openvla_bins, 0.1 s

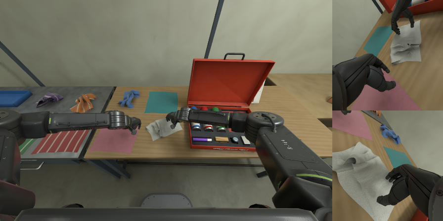R 33 85 738, 0 65 76, -58 -62 53, 50, tips 13 8 104, 18 71 105, 3 71 106, -11 71 102, -23 73 92. L -170 116 647, -6 73 68, -39 61 -69, 15, tips 13 -20 105, 12 -59 106, 5 -37 62, -8 -34 56, -18 -33 50. Base. Head 0 49. Camera 642, 0 -66 -75

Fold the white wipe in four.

128 130 130 128 128 128 158 128 128 128 128 128 128 128 128 128 128 128 128 128 128 128 141 130 130 126 133 134 48 128 128 128 128 128 128 128 128 128 128 128 128 128 128 128 128 128 128 128 128
